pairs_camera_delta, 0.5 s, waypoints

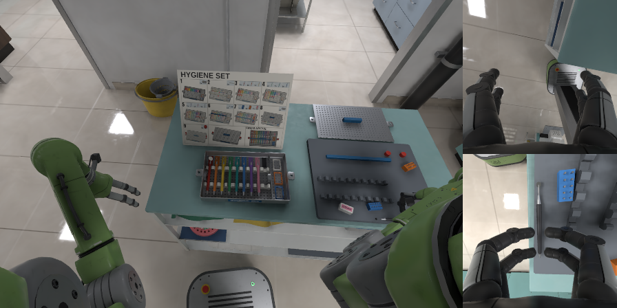R 574 202 719, -1 54 84, 1 -84 54, 13, tips 18 -14 131, 18 15 131, -18 14 130, -18 -14 131. L -368 143 678, 0 54 84, 100 -8 5, 126, tips 18 74 147, 18 -74 147, -18 -74 147, -18 74 147. Base. Head -6 57. Camera 1635, 0 -54 -84

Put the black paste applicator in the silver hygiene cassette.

R: position x=+1 y=+23 z=+35 rotation rx=-0.3 ry=+0.7 rz=+0.3 grip=+1 index index_x=+0 index_y=+0 index_z=+0 middle middle_x=+0 middle_y=+0 middle_z=+0 ring ring_x=+0 ring_y=+0 ring_z=+0 | L: position x=+0 y=+0 z=+0 | base forward=+0 left=+0 turn_left=+0.0
